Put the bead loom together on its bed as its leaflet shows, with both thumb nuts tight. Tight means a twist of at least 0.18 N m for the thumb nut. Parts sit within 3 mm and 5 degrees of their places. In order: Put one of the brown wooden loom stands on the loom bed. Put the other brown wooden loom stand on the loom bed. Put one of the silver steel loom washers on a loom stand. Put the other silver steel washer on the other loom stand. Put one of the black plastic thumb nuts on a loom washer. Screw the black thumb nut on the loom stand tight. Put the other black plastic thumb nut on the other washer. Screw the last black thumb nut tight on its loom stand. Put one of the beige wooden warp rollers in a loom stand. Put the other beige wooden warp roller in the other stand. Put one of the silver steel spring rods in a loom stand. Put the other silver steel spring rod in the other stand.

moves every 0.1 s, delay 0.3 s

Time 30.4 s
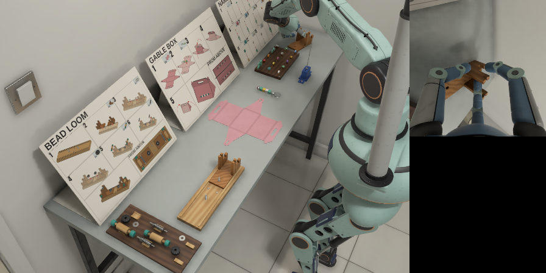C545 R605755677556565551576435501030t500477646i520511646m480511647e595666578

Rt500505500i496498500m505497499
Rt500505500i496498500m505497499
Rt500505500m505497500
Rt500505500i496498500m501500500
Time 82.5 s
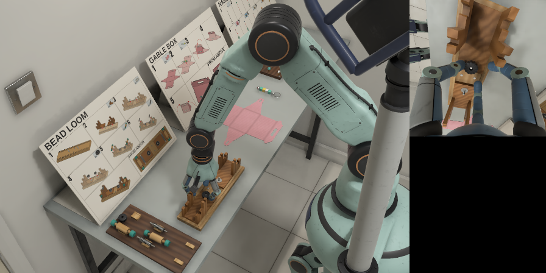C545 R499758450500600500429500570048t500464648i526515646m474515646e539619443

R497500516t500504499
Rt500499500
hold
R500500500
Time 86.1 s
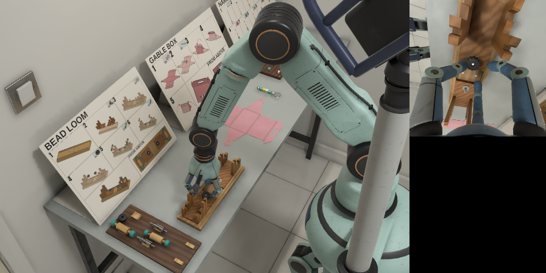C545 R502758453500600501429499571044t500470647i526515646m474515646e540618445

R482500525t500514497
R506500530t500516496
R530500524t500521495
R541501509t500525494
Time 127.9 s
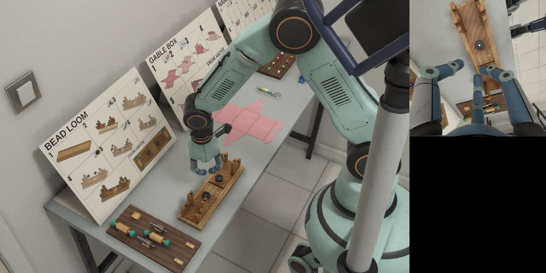C545 R501741456508599509513508401025t500462647i510506647m490506646e549610441

R456500471501513502500
R456500471501513503500
R456501471501514503500
R455502470501514503500
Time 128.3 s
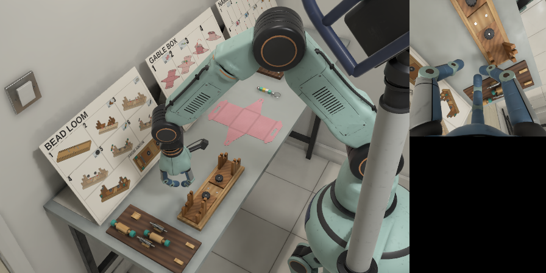C545 R481739443508599509492510401025t500462647i510506647m490506646e540616435

R455504471501514502500
R455507471501514502500
R457510471501513503500
R461517474501512503500
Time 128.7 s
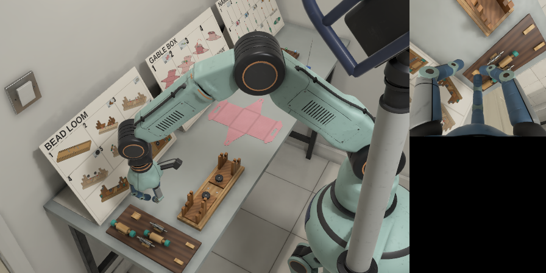C545 R462740430507599509471511405025t500462647i510506647m490506646e530626429

R468524479500511503500
R481526488500507502500
R493522496
R499513501
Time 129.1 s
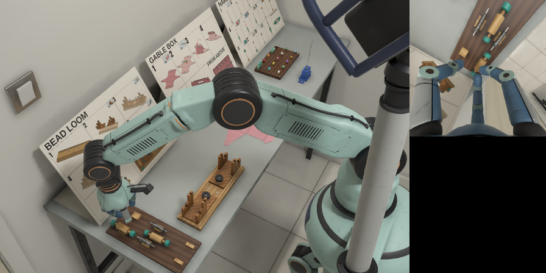C545 R444745418506599509453511413025t500462647i510506647m490506646e519643421

hold
hold
hold
hold
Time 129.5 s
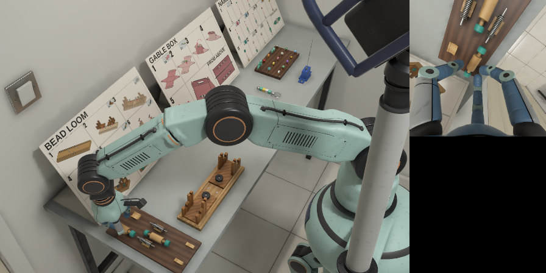C545 R441753416506599509449511415025t500462647i510506647m490506646e515653419

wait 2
R500504499
R499509498
R499511498
R500510499
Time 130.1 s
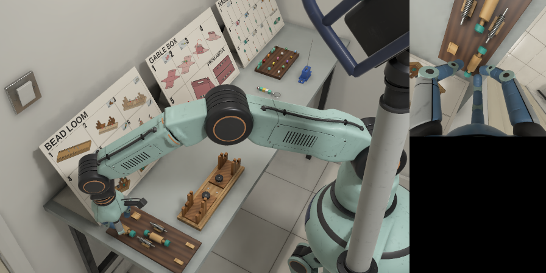C545 R441753416505599509449511415025t500462647i510506647m490506646e515653419

R501510500
R501511501
R501509501
R500505501
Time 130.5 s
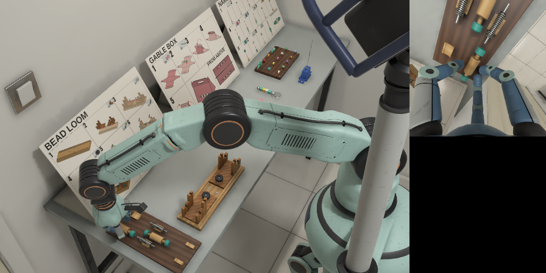C545 R441757415505599509449511415025t500462647i510506647m490506646e514655419

R500502501
hold
hold
hold
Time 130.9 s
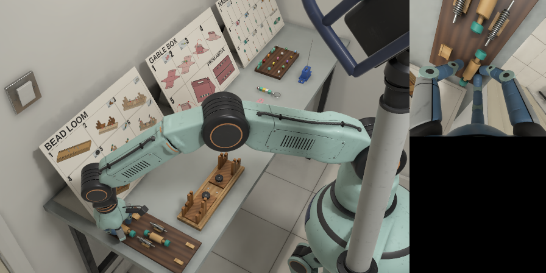C545 R441761415505599509449511415025t500462647i510506647m490506646e513657419

Rt500503502i496497499m504498499
hold
Rt500503502i496497499m504498499
Rt500504501
Rt500504501
Rt500504501
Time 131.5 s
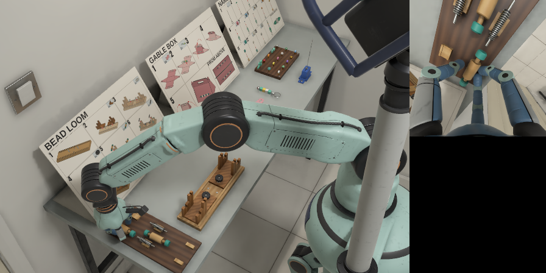C545 R441761416505599509449511415020t500464648i508504646m492505646e513657419

Rt500504501
Rt500504501
Rt500504501
Rt500505501
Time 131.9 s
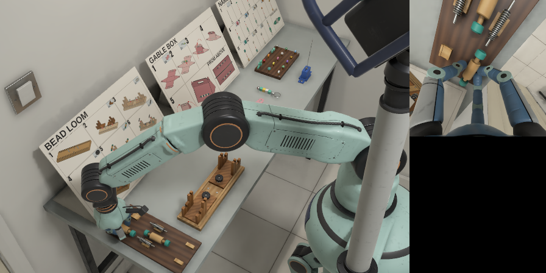C545 R441761416505599509449511415016t500468649i507503646m493504646e513657419

hold
Rt500507499
Rt500507499i497499499
R500495500i496498498
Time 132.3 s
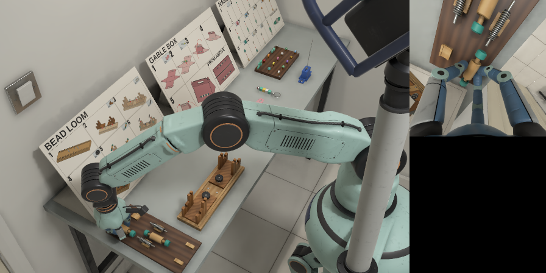C545 R441761416505599509449511415014t500471651i507504646m493504646e513657419

R500487500i495497497
R501477500499500501500m504496499
R504468501498500501500i495494496m504495498
R511461503495500502500i495493496m504497498
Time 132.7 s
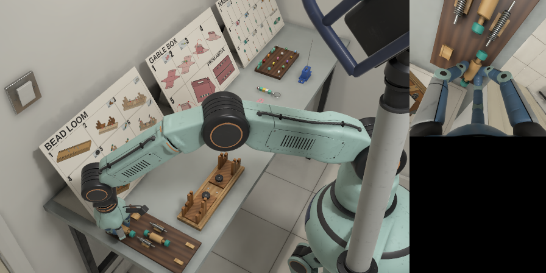C545 R441760416505599509449511415013t500473652i506505646m493505646e514657419

R518458506492500505500
R528461509489500507500
R537468511486500507500
R543479512484500508500i498499499m502499499
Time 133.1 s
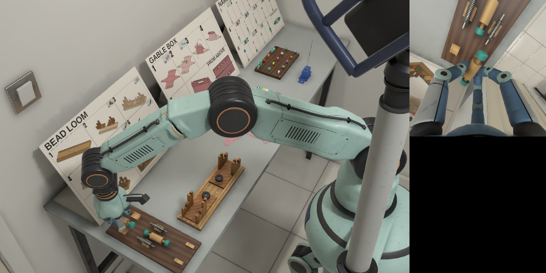C545 R442749416504600507449508414013t500473652i506504646m493504647e518645421

R546489513484500509500
R547497514484500509500i497498499
R547501513484500508500i496496498m503497498
R547505513484500508500i495495497m504495497
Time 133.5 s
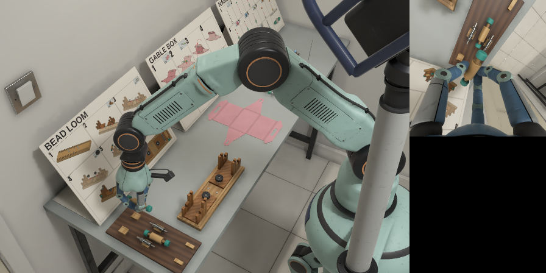C545 R458733420491599486450483415012t500473652i506504646m493504646e534621430

R545510513484500509500i495494496m505494496
R539520512485500508500
R531528509488500507500
R518528505492499504500
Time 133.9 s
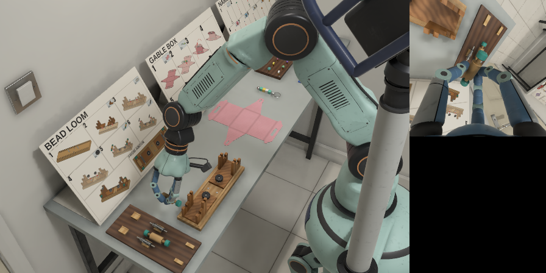C545 R478733425478591464453458422013t500473652i506504646m493505646e547611439

R508523502497499502500
R502513500
R500504499500500500500
hold
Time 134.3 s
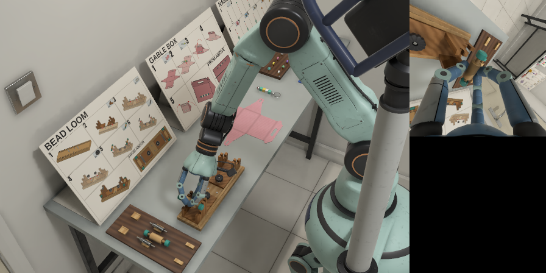C545 R491744429469580449458440431012t500472652i506503646m493503646e545615449

hold
hold
hold
hold
R500503501501499501500
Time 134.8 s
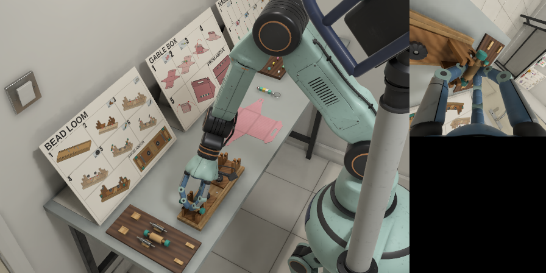C545 R492747429469580448459440432012t500472652i506503646m493503646e543617450

R500505501501499502500
R501506500
R501504500
R499503501
R498502501
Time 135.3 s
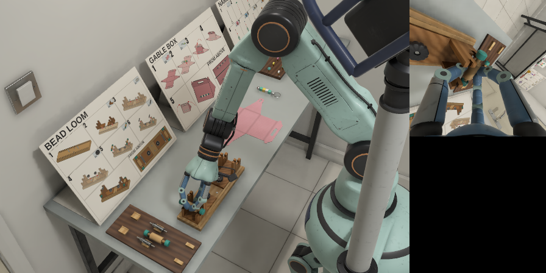C545 R492748429468580449461440431012t500472652i506503646m493503646e542618451

R499502500
R500503499
R501503500
R501503502
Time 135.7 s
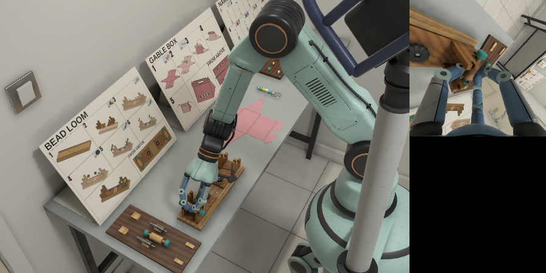C545 R492750430468580449461440431012t500472652i506503646m493503646e541619451

R500503501
R500505499
R500506499
R500505500
